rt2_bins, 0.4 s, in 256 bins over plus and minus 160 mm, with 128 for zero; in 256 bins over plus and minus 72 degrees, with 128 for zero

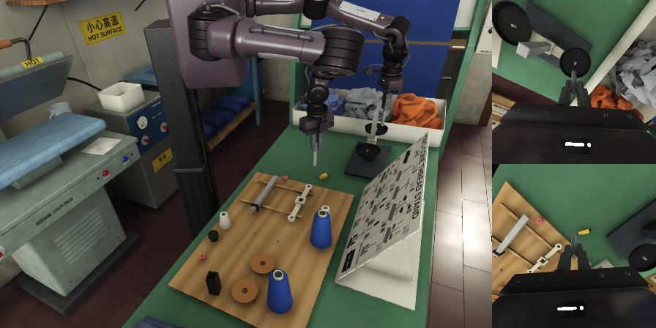R 358 -41 151, 1 0 -100, 88 48 1, 11. L 639 146 203, 0 0 -100, -4 100 0, 11. Base. Camera 235 -1002 756, -11 81 -57, 99 7 -9

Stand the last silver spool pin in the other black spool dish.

0 128 128 128 128 128 128 255 129 128 127 128 128 128 255 128 128 128
